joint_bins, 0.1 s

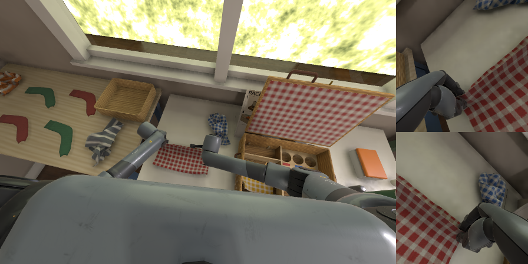R joints 23 22 -78 81 12 -66 84, 392 -25 790, -37 -1 -93, 92 -11 -37, 0, tips 17 44 122, 24 54 125, 6 47 122, -14 42 56. L joints -3 27 -32 86 14 -57 23, 418 254 791, -37 9 -93, -92 10 38, 0, tips 18 -48 121, 24 -56 125, 6 -48 122, -14 -43 56. Torso joints 867. Base. Head 6 63. Camera 115 7 1602, 45 5 -89, 10 -99 0

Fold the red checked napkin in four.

128 128 128 127 128 128 128 0 128 128 128 128 128 128 128 128 128 128 128 128 129 128 128 127 128 128 128 0 128 128 128 128 128 128 128 128 128 128 128 128 128 128 128 128 128 128
